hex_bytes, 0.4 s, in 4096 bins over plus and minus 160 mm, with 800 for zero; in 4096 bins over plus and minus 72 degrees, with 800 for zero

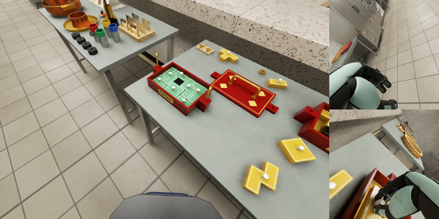R 684 375 206, 0 100 0, 55 0 -84, 6, tips 12 30 105, 21 48 105, 5 50 105. L -577 305 264, 0 100 0, 98 0 -19, 22, tips 12 -22 104, 20 -57 105, 5 -57 105. Base. Camera 472, -1 83 56, 100 1 0

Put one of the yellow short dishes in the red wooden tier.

7DA80A7FD800800800FFF800800800800800800800800800800800800800800800B9B800800800800800800800800800800800800
